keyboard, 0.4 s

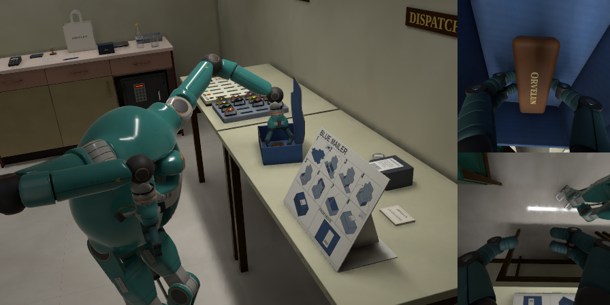R -260 727 1031, 1 100 1, -34 -1 94, 46, tips 0 -32 129, 12 31 131, -12 31 131. L 153 851 1871, 3 98 -21, 99 -1 12, 51, tips 0 35 145, 12 -33 147, -12 -33 146. Base. Camera 879, -4 41 91, 100 9 0

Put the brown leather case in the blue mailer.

L> z10 thumb 0 9 0 index 0 -8 0 middle 0 -7 0
